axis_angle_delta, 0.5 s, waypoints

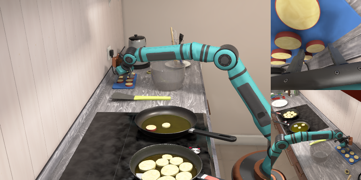R 747 -709 24, 20 -55 -81, 94 34 0, 60. Camera 1311 1169 717, -31 -88 -37, -93 35 -5

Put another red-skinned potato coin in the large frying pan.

position: 0.1 0.0 -0.1; gripper: 5.8
